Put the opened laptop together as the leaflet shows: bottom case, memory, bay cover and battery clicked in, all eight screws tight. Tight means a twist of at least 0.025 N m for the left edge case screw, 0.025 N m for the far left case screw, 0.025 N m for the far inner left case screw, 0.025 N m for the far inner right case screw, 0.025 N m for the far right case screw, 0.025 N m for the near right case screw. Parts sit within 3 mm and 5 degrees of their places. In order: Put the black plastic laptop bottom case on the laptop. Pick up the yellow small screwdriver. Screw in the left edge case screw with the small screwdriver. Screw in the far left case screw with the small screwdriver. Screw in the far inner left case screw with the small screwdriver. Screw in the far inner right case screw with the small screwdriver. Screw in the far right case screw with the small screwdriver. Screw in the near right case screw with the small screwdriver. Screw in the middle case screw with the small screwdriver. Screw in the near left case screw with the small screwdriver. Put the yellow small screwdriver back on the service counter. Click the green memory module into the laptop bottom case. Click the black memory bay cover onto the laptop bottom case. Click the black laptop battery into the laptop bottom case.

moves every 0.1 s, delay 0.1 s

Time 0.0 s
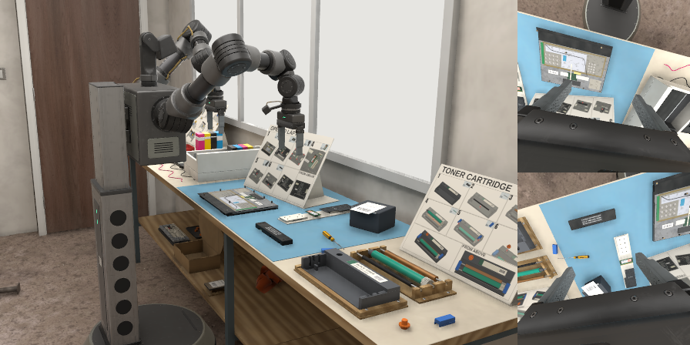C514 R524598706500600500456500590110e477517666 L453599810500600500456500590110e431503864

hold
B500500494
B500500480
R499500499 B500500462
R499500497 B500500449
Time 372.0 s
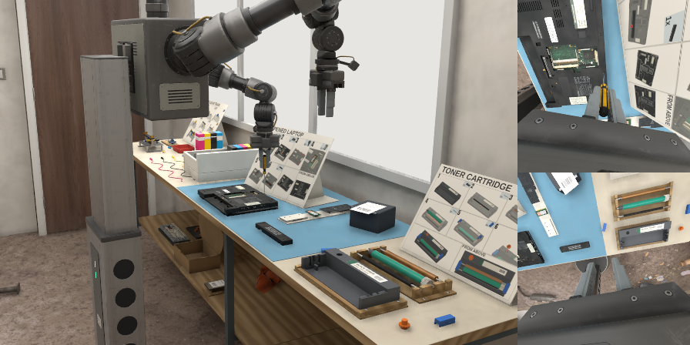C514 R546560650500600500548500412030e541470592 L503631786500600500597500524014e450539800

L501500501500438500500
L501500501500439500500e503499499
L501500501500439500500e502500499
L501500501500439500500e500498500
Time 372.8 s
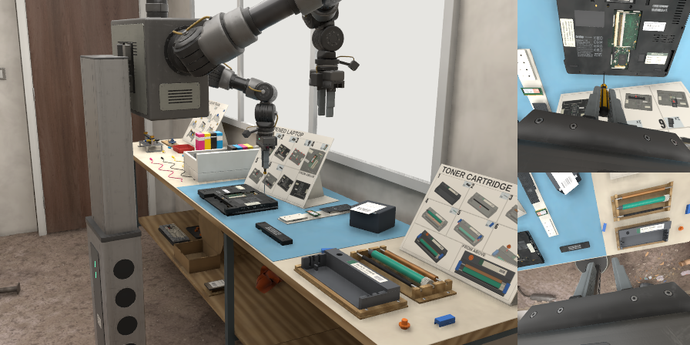C514 R546560650500600500548500412030e541470592 L504632787500600500467500594014e450539800

L500503499500521500500
L500503499500546500500
L500503498500559500500e505488500
L500503498500562500500
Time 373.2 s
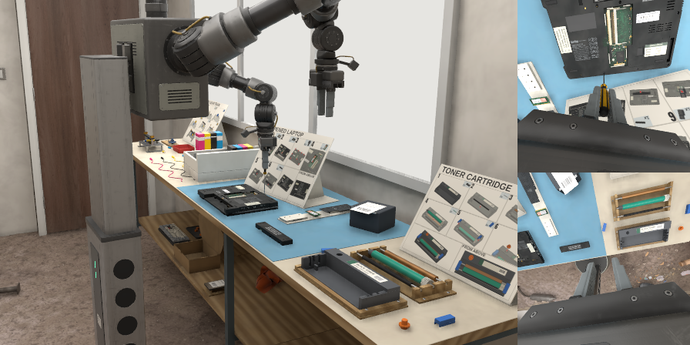C514 R546560650500600500548500412030e541470592 L504632787500600500500500600014e451538800

L499503498500563500500
L499503498500563500500
L499503500499563500500
L499503500499563500500
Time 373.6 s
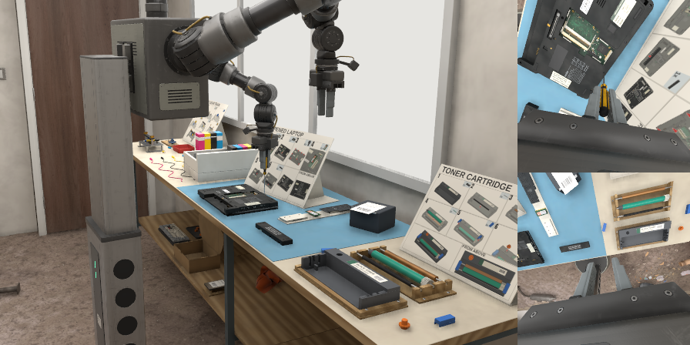C514 R546560650500600500548500412030e541470593 L504632786500600501576500565014e453533800

L498503499500562500500
L499503499500562500500
L498503499500563500500
L498503499500562500500e507487497
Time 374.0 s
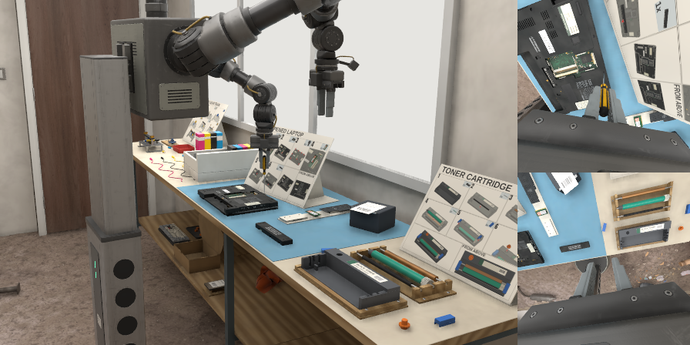C514 R546560650500600500548500412030e541470592 L503632786500600500599501485014e455528799

L498503499500562500500
L498503501499563500500e505491498
L498503501499563500500e499498501
L499503502499563500500e499501501
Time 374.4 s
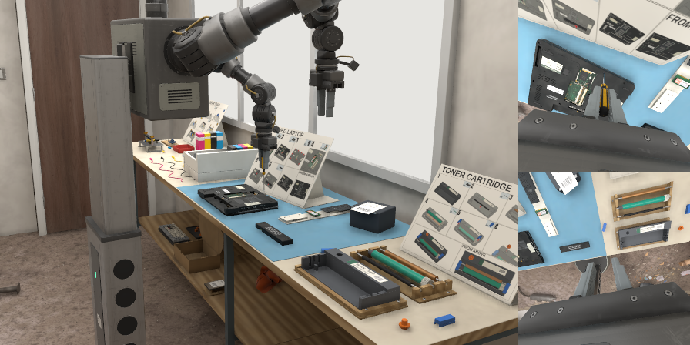C514 R546560650500600500548500412030e541470592 L502632786500600501554500416014e457523798

L499503502499563500500e499503501
L499503501500563500500e498502501
L500503501500562500500e499502500
L500503501500562500500e502501499
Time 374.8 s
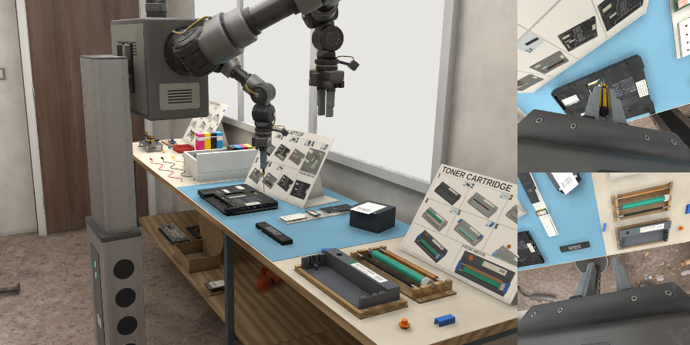C514 R546560650500600500548500412030e541470592 L502632787500600501472501404014e456523799

L500503502499562500500e501502500
L500503500500558500500e498505501
L500503500500540500500
hold
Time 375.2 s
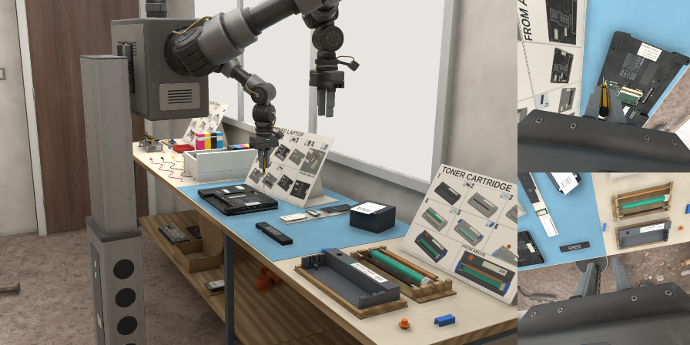C514 R546560650500600500548500412030e541470592 L503632787500600501411500454014e456523799

hold
hold
L499500500
L499498500499497500500
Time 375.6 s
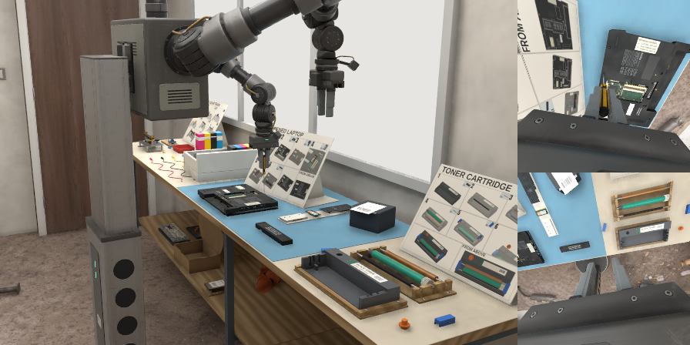C514 R546560650500600500548500412030e541470592 L503632788500600501408500460014e456523799

L499497500499477500500
L499498499500455500500
L498500499500442500500
L499500498500440500500
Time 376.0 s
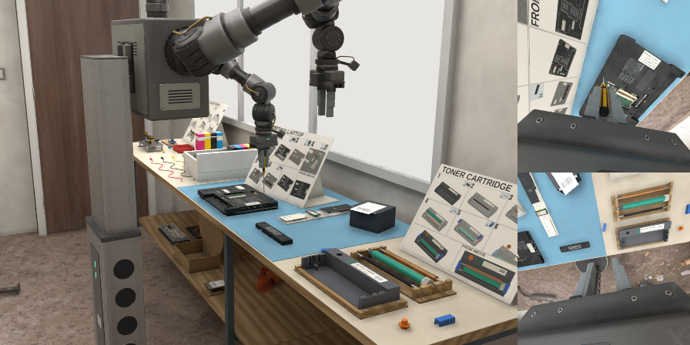C514 R546560650500600500548500412030e541470592 L502631787500600500432500426014e455525800

L499500498500440500500
L500500498500439500500
L501500499500438500500
L501500499500439500500
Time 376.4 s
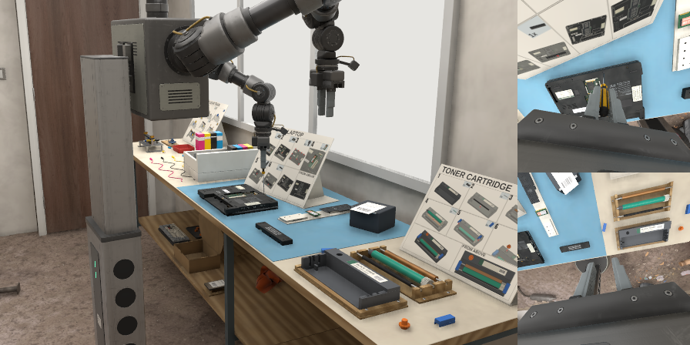C514 R546560650500600500548500412030e541470592 L502631787500600500510500401014e452531801

L500500498500439500500
L501500498500440500500
L502500499500438500500
L501500499500439500500
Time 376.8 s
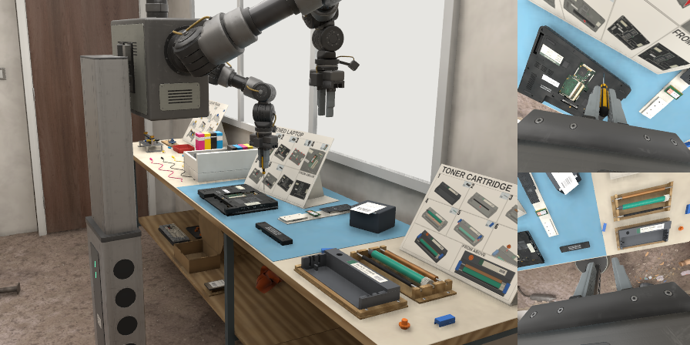C514 R546560650500600500548500412030e541470592 L503631786500600500582500443014e450536801

L501500499500439500500e500507498
L501500500500439500500e501500499
L503500501500439500500
L502500501500439500500e503500498
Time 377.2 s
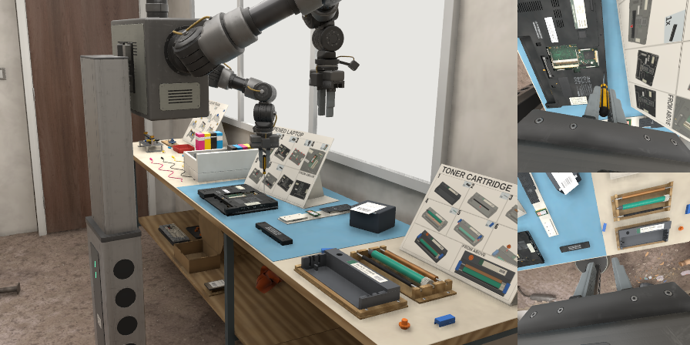C514 R546560650500600500548500412030e541470592 L503631786500600500597500525014e449539800

L501500502499440500500
L501500501500439500500e500498500
L500500501500438500500
L501500501500440500500e500498500
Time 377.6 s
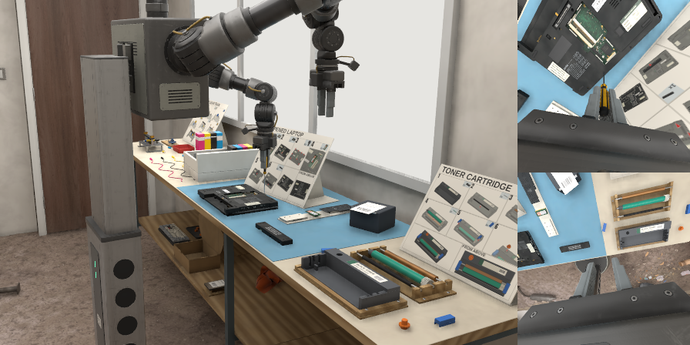C514 R546560650500600500548500412030e541470592 L504631787500600500545500590014e450540800

L500501501500439500500e500498500
L500500502500442500500e502497500
L499502501500462500500
L500503500500489500500
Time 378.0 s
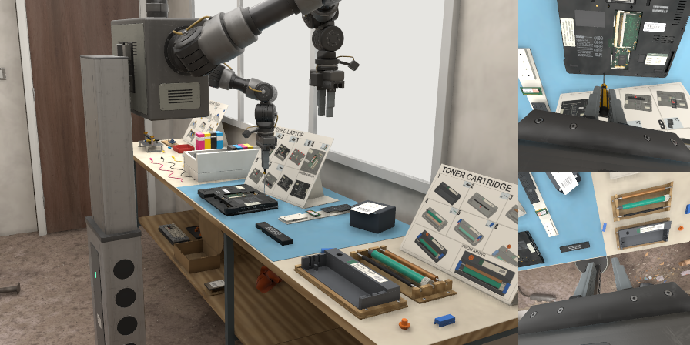C514 R546560650500600500548500412030e541470592 L504632787500600500466500594014e450539799

L500503499500521500500
L500503498500546500500
L500503499499559500500e504488501
L500503499499562500500
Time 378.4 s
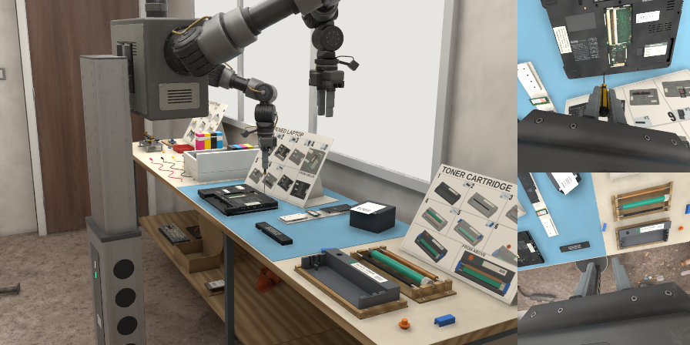C514 R546560650500600500548500412030e541470592 L504632787500600501500499600014e451538799

L499503498500562500500
L499503498500562500500
L499503498500562500500
L498503498500563500500
